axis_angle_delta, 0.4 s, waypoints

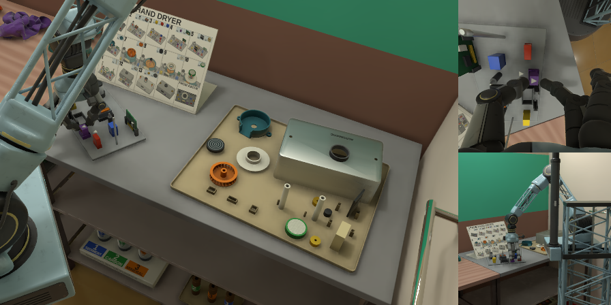R 313 458 915, -3 -2 -100, -99 -16 4, 21, tips 0 -23 175, 30 110 168, 0 21 178, -30 110 168. Base. Camera 196 -561 1823, 37 59 -72, 89 -44 9

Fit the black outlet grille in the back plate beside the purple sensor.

position: 0.0 0.0 0.8; rotation: -0.06 0.42 -0.90 0.2; gripper: 2.2; thumb: 0.0 0.0 0.0; index: 0.0 1.4 -1.1; middle: 0.0 0.1 0.0; ring: 0.0 1.4 -1.0
base: 0.0 0.0 0.0
